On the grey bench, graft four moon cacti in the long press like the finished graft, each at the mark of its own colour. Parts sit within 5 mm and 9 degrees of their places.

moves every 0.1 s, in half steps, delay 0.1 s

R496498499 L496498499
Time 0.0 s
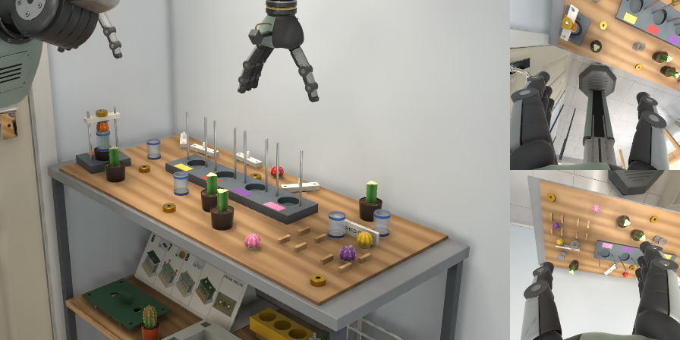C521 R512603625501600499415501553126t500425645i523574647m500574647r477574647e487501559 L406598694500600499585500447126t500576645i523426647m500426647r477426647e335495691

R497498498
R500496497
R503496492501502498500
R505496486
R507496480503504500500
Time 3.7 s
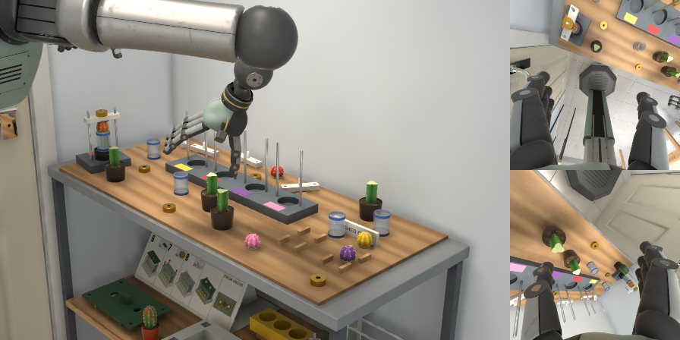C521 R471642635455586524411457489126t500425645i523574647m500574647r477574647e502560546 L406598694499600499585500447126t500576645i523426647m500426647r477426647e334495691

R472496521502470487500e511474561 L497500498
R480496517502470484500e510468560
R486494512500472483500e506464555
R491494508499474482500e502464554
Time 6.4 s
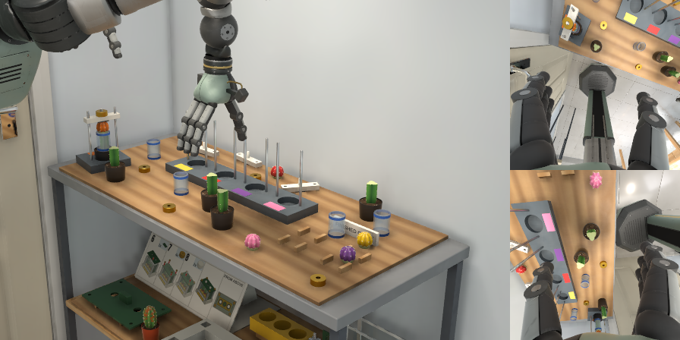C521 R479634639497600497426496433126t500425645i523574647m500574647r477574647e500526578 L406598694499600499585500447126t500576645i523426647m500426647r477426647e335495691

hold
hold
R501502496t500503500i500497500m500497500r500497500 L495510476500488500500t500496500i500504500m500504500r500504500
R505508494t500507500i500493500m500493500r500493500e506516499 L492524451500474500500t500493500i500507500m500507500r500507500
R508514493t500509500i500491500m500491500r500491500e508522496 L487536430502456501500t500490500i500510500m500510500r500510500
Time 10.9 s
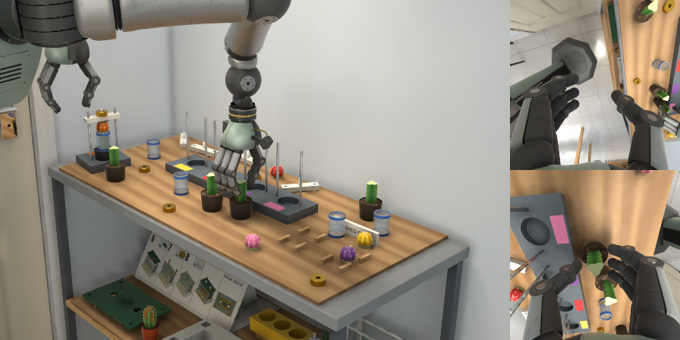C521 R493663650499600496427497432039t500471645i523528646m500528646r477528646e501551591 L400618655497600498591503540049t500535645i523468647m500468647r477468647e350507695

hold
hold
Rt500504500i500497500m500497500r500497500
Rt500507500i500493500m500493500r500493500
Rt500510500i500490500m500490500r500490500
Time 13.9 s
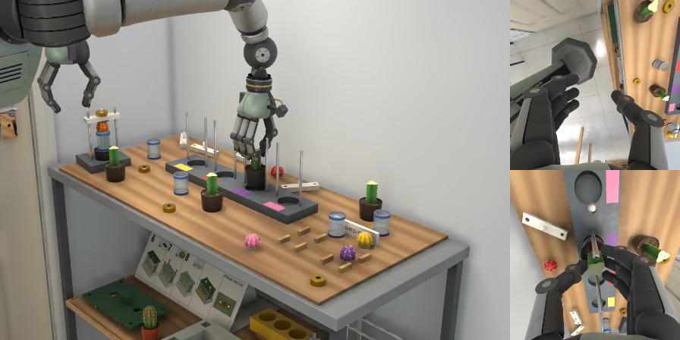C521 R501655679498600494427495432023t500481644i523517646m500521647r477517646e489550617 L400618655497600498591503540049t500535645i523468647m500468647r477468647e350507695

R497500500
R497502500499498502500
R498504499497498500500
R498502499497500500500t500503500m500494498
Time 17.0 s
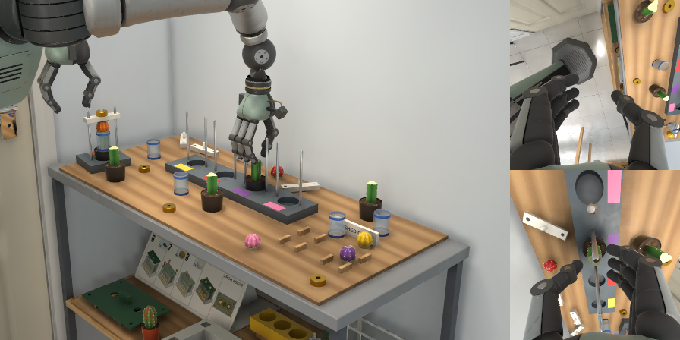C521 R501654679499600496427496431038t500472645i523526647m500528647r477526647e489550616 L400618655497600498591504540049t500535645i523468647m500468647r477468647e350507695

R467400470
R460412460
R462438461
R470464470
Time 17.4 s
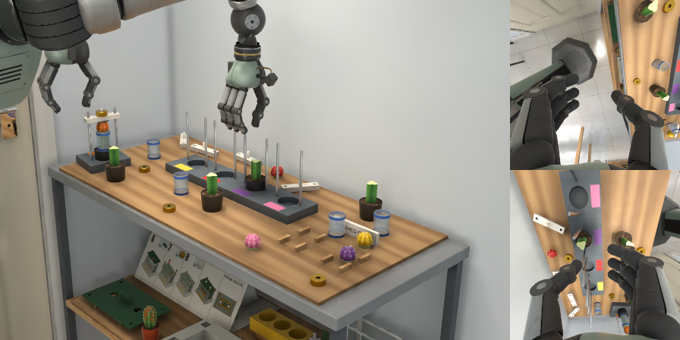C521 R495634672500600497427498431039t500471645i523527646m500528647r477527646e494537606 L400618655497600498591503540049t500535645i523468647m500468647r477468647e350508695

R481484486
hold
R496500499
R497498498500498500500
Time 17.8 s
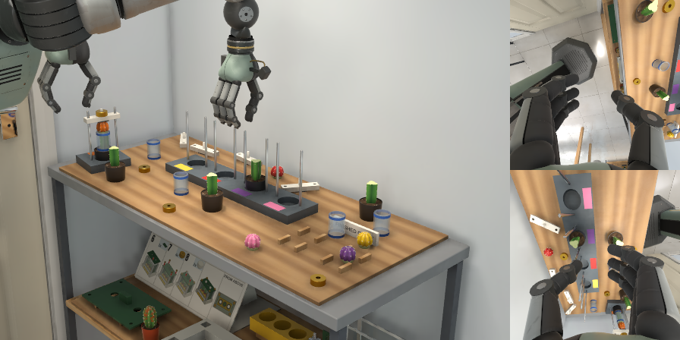C521 R492631670500600497427497431039t500471645i523527646m500528647r477527646e495535602 L400618655497600498591504540049t500535645i523468647m500468647r477468647e350508695

hold
hold
hold
B501494499
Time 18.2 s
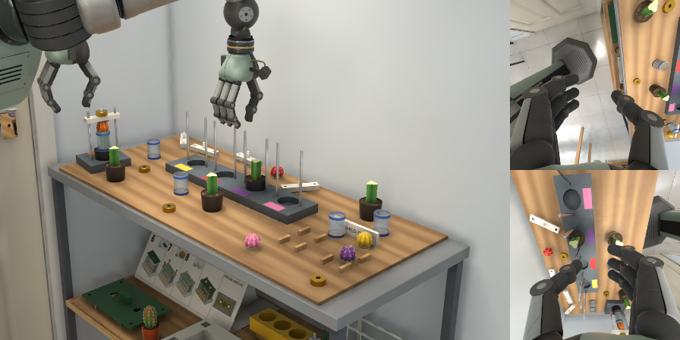C521 R492631669500600497428497431039t500471645i523527646m500528647r477527646e495535602 L400618655497600498591503540049t500535645i523468647m500468647r477468647e350508695

B502483497
B504471496
B505460494
B506451493
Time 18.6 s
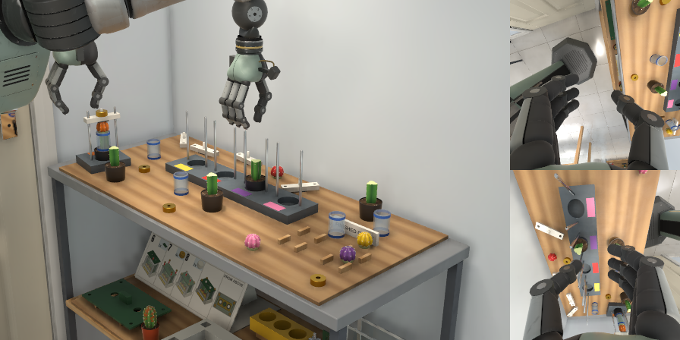C521 R499631665500600496427498431039t500471645i523527646m500528647r477527646e501535599 L407618652498600498592503540049t500535645i523468647m500468647r477468647e357508692

B507446492
B508442491
B508441491
B507444491
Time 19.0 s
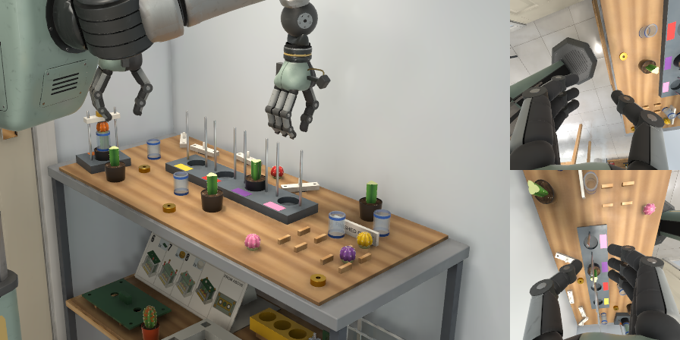C521 R525631651499600497426497433039t500471645i523527646m500528647r477527646e523535585 L433618639497600498593503537049t500535645i523468647m500468647r477468647e381508683

B506449492
L492498501500500500500 B506454493
B505463494
B504474495
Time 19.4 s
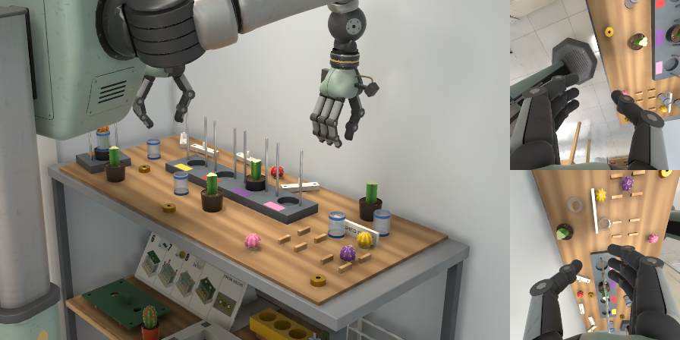C521 R547631637499600497424497435039t500471645i523527646m500528647r477527646e544535572 L454618628496600498594504535049t500535645i523468647m500468647r477468647e404508672

B502486498
hold
R490496503
hold
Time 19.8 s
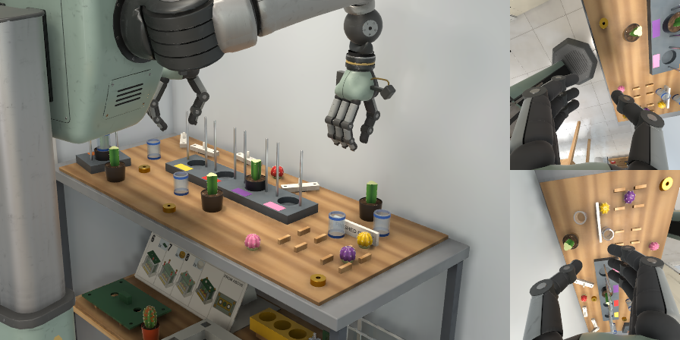C521 R552631635499600497424497435039t500471645i523527646m500528647r477527646e550534567 L459618626497600498594504534049t500535645i523468647m500468647r477468647e411508669

hold
hold
hold
hold
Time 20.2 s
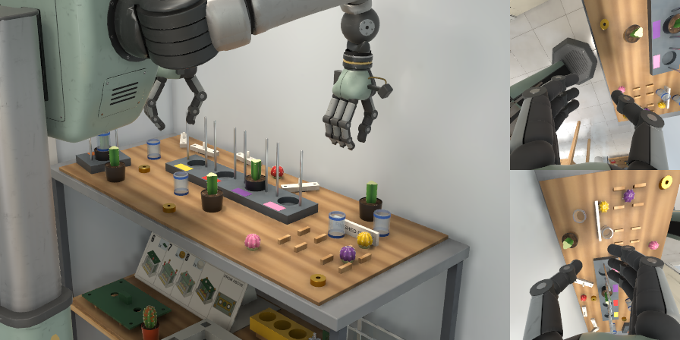C521 R551631635499600497424497435039t500471645i523527646m500528647r477527646e550535567 L459618626497600498594504534049t500535645i523468647m500468647r477468647e412508669

hold
hold
hold
R514516515500510500500 L483500510t500497500i500504500m500504500r500504500
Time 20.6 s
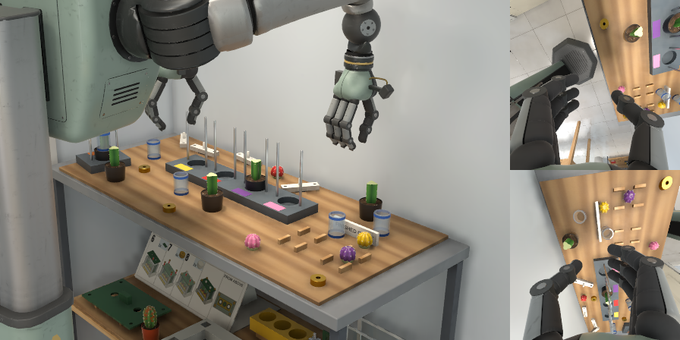C521 R551631635499600497424497435039t500471645i523527646m500528647r477527646e550535567 L459618626497600498594504534049t500535645i523468647m500468647r477468647e412508669

R533538533500522500500 L469500522t500495500i500505500m500505500r500505500
R545562549500534500500 L464500528t500497500i500502500m500502500r500502500
R551576559500542500500 L468500526t500486497i500507499m500507499r500507499
R542578547501532498500 L478500516t500498500i500501500m500501500r500501500
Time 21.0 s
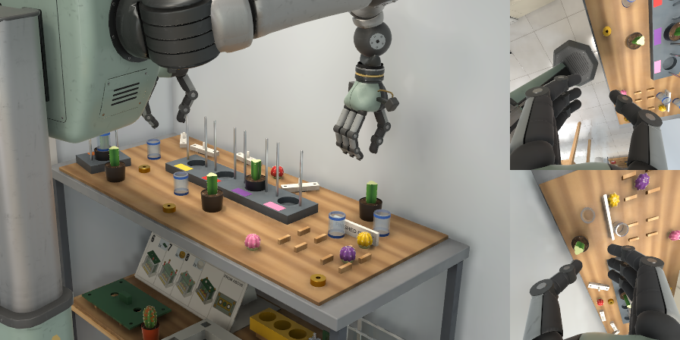C521 R560641643498600497413497451039t500471645i523527646m500528647r477527646e548541575 L453618631497600498594504535042t500531645i523471647m500471647r477471647e406508672

R528568529501514498500 L490498503t500491498i500506499m500506499r500506499
R513548512503504500500 Lt500503501i500499500m500499500r500499500
R502526501
R498510496501500498500
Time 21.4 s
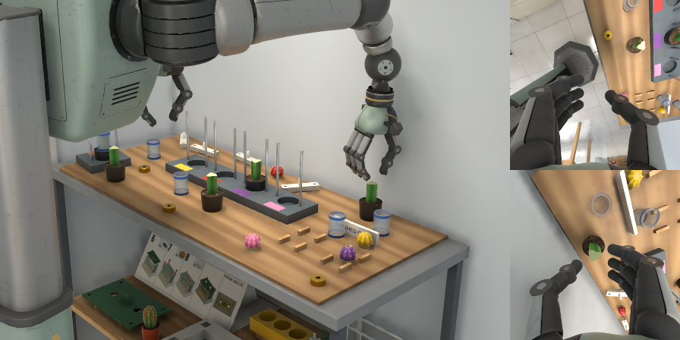C521 R565655649498600497408497461039t500471645i523527646m500528647r477527646e543552586 L451618632497600498594504535033t500526644i523475646m500475646r477475646e403508673

hold
hold
Lt500501500
R497500500
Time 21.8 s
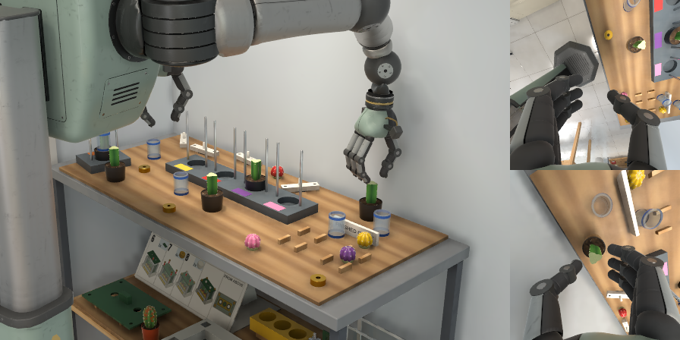C521 R565656648498600497408497461039t500471645i523527646m500528647r477527646e543553586 L451618632497600498594504534037t500528645i523473646m500473646r477473646e404508673

R497514498
R497528498
R497534498
R497532498
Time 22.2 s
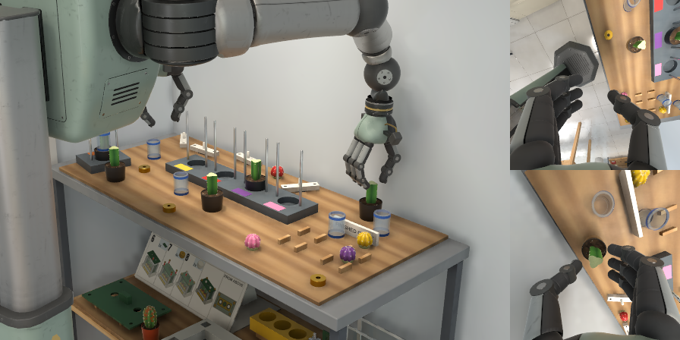C521 R565660649498600497408497461039t500471645i523527646m500528647r477527646e543555586 L451618632497600498594504535038t500529645i523473646m500473646r477473646e403508673

R500518497
hold
hold
hold
R496496499
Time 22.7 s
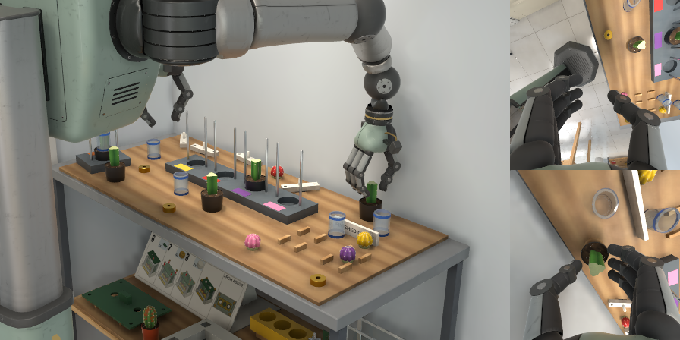C521 R565664648498600497408497461039t500471645i523527646m500528647r477527646e542558587 L451618632497600498594504535038t500529645i523473646m500473646r477473646e403508673

Rt500503500i500499500m500498500r500499500
Rt500506500i500495500m500494500r500495500
Rt500509500i500492500m500491500r500492500
Rt500506500i500489500m500489500r500489500
Rt500506500i500495500m500494500r500495500
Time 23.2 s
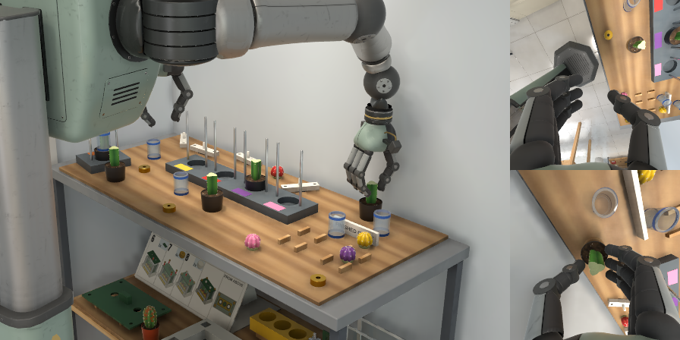C521 R565664649498600497408497461027t500477645i523522646m500521647r477522646e542558587 L451618632497600498594504534038t500529645i523473646m500473646r477473646e403508673

Rt500501499i500495500m500500499r500495500
Rt500504499i500500499m500498499r500500499
Rt500507497i500499499m500495498r500499499
Rt500506498
R497498498
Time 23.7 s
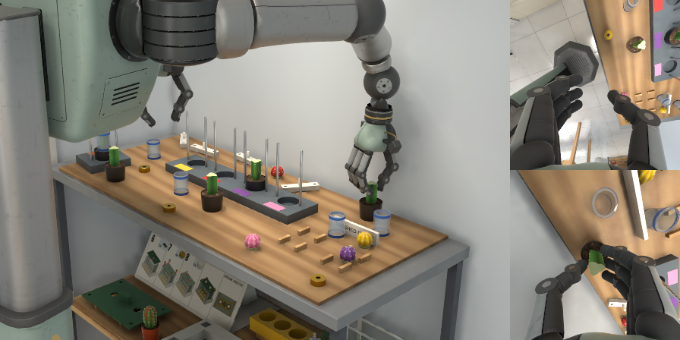C521 R565664649498600497408497461023t500480645i523517646m500520647r477517646e542558587 L451618632497600498594504534038t500529645i523473646m500473646r477473646e403508673

Rm500494499
hold
hold
R497470498
R497438498
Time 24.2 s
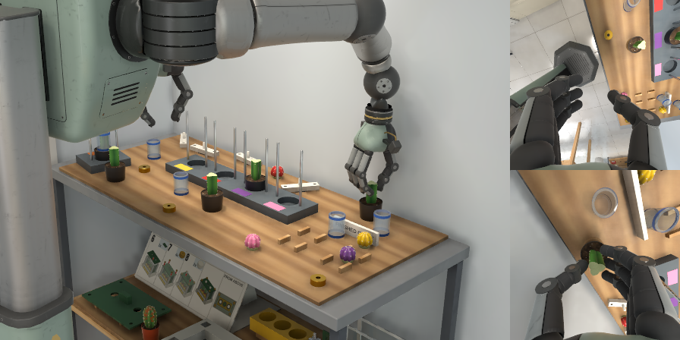C521 R565663648498600497408497461023t500480645i523517646m500520647r477517646e542558587 L451618632497600498594504534038t500529645i523473646m500473646r477473646e403508673

R498406499500498500500
R497386498500494500500
R491374498500492500500e496428495
R487376498499490502500e491426496
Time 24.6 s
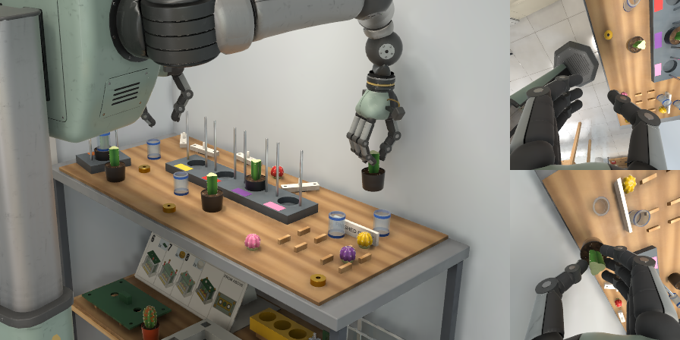C521 R565642649498600498409498458023t500480645i523517646m500520647r477517646e544547584 L452618632497600498594504534038t500529645i523473646m500473646r477473646e403508673

R467382497499488502500e485422496
R442396497499488502500e480416493
R412426494497488500500e482430491
R389456491497488500500e488458493
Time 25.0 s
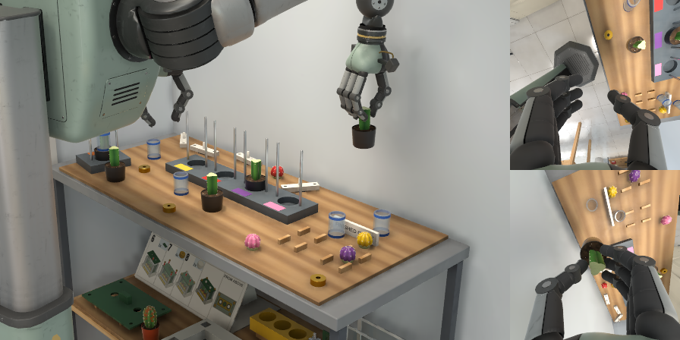C521 R557619648498600497413497451023t500480645i523517646m500520647r477517646e543529580 L452618632497600498594504535038t500529645i523473646m500473646r477473646e403508673

R377488490499486502500e493484500
R378510493499486502500e493498510
R378526496498486503500
R382534501499486502500
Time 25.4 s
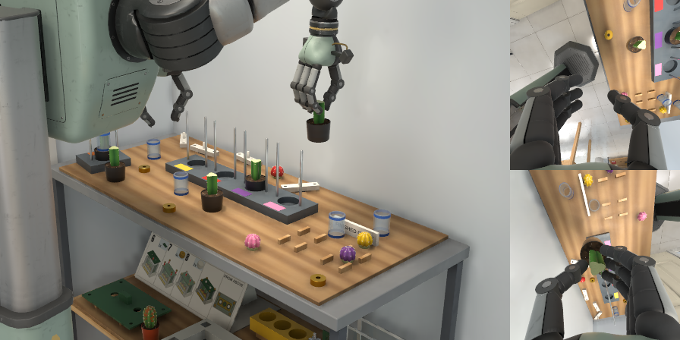C521 R531617647498600496419496442023t500480645i523517646m500520647r477517646e541523578 L451618632497600498594504534038t500529645i523473646m500473646r477473646e403508673

R400554512499488502500
R431572528499488502500t500504499m500493497
R482584544500490503500
R530590550500492503500
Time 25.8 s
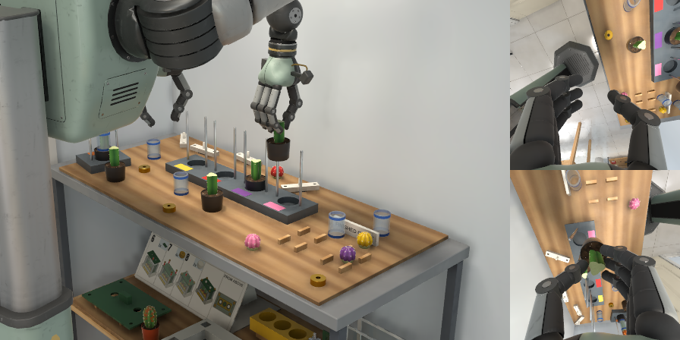C521 R512631651497600495425495434023t500480645i523517646m500520647r477517646e537529588 L451618632497600498594504534038t500529645i523473646m500473646r477473646e403508673

R541592539
R530584523502496501500
R516560509503498500500
R504536501
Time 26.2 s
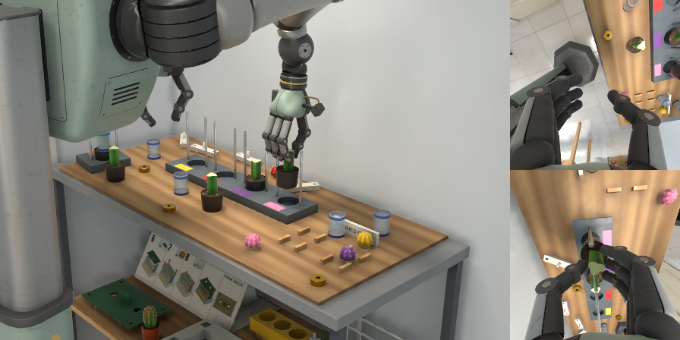C521 R520650659496600494427493432023t500480645i523517646m500520647r477517646e533542597 L452618632497600498594504535038t500529645i523473646m500473646r477473646e404508673

R498522499
R498516496
R498508499
hold
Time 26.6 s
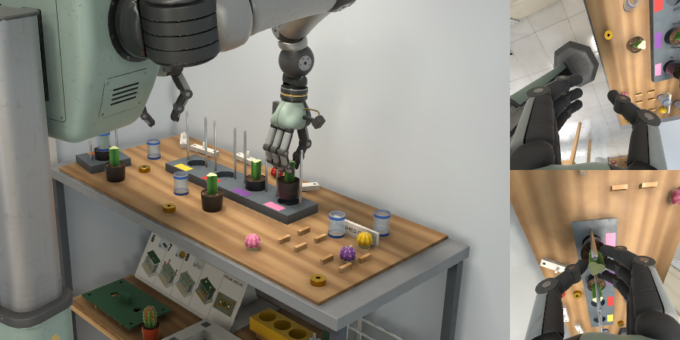C521 R520655659497600495427494432023t500480645i523517646m500520647r477517646e533547598 L451618632497600498594504534038t500529645i523473646m500473646r477473646e403508673

hold
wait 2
R500498497
hold
R502498497
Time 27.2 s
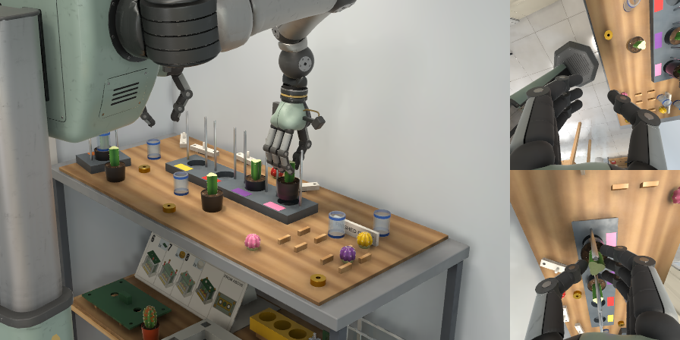C521 R520656659497600495427494432023t500480645i523517646m500520647r477517646e533547598 L451618632497600498594504535038t500529645i523473646m500473646r477473646e403508673

hold
R500498497
hold
hold
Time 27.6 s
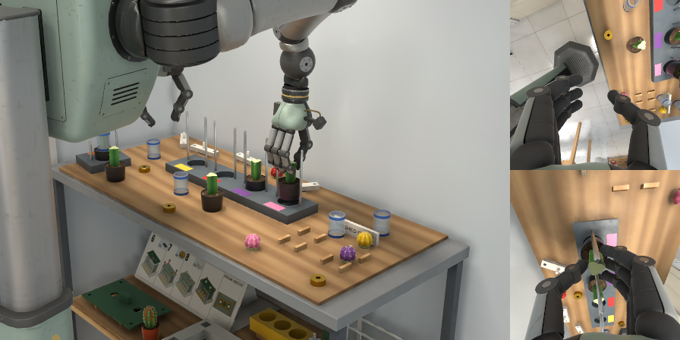C521 R521656659497600495427494432023t500480645i523517646m500520647r477517646e533547598 L451618632497600498594504535038t500529645i523473646m500473646r477473646e403508673

R498504499
R497510500
R497516500
R498520499
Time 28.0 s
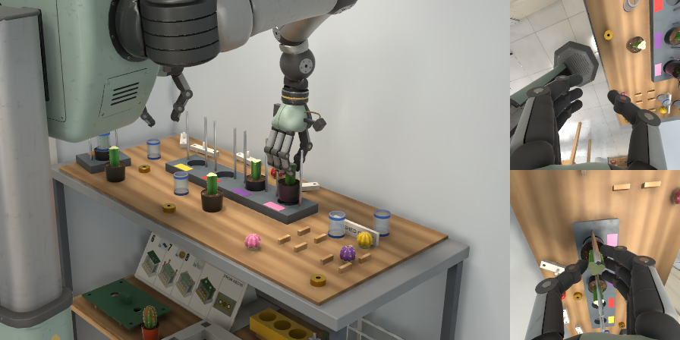C521 R520657659496600495427494432023t500480645i523517646m500520647r477517646e533548598 L451618632497600498594504534038t500529645i523473646m500473646r477473646e403508673

R500522497
R500520497
R498510499
hold
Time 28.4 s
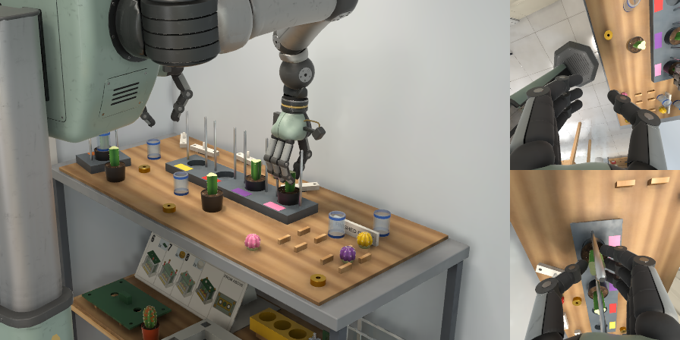C521 R520662659496600495427494432023t500480645i523517646m500520647r477517646e532551599 L451618632497600498594504535038t500529645i523473646m500473646r477473646e403508673

R498498499
hold
Rt500503499m500495499
Rt500501500m500498500
R500498497500498500500t500499500m500501500
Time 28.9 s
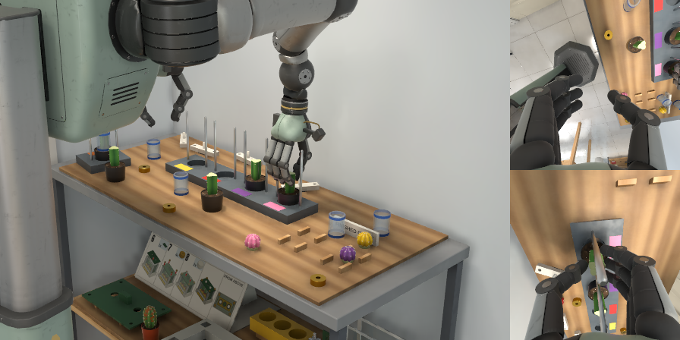C521 R520662659497600495427494432023t500480645i523517646m500520647r477517646e532552599 L451618632497600498594504534038t500529645i523473646m500473646r477473646e403508673

Ri500501500r500501500
R498500499500502500500t500499500i500502500r500502500
Rt500498500m500501500
R498498499t500496500i500504500m500503500r500504500
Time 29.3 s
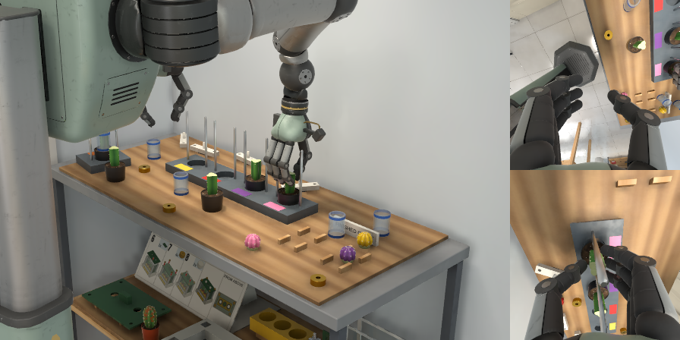C521 R520662659496600495427494432026t500479645i523518646m500522647r477518646e532552599 L451618632497600498594504534038t500529645i523473646m500473646r477473646e403508673

R500494497t500493500i500507501m500507500r500507501
R501490496t500490500i500511501m500510500r500511501
R506474485t500490500i500511501r500511501
R517460470500494500500t500493500
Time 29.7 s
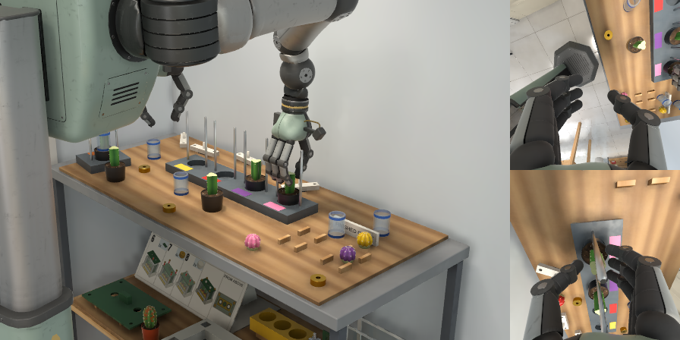C521 R521661659496600495427494432041t500471645i523526646m500530647r477526646e532551599 L451618632497600498594504535038t500529645i523473646m500473646r477473646e403508673

R532466451501468498500
R543482437501440498500i500502500r500502500
R541494439502426501500e533482457
R537498448502424501500i500501500r500501500e530496460
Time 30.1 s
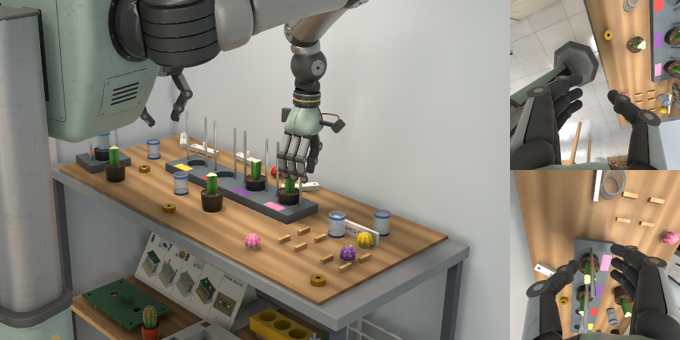C521 R528655648499600494451495413049t500466645i523532647m500533647r477532647e539544591 L451618632497600498594504534038t500529645i523473646m500473646r477473646e403508673

R533500453500422500500e526500462
R532502451501422498500e522496464
R534504448503422500500e527500455
R538508443503426500500e530506447
